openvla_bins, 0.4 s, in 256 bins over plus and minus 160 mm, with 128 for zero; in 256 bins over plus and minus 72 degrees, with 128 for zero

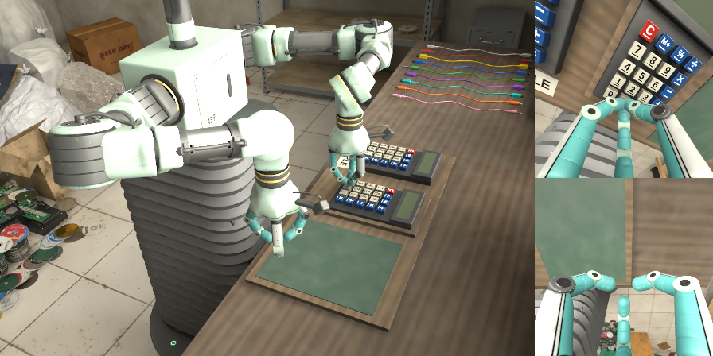R 21 124 914, 8 82 57, -85 35 -38, 26, tips 0 -21 132, 19 11 132, -18 10 133. L 195 3 1164, 8 82 57, 55 44 -71, 0, tips 0 7 146, 5 -2 146, -5 -2 147. Base. Camera 744, -8 -82 -57

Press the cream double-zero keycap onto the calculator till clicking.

128 128 128 128 128 128 48 128 128 128 128 128 128 128 128 128 128 134 133 128 128 128 43 128 130 130 130 127 131 126 127 131 128 128 128
